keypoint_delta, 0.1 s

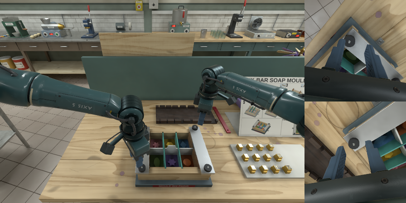R 212 437 474, 0 100 0, -37 0 -93, 36. L -54 446 291, 0 100 0, -53 0 85, 36. Base. Head 0 36. Camera 594, 0 59 81, 100 0 0

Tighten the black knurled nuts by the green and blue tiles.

R530465469511500529487500469 L459474501473500523525500477 B500500500
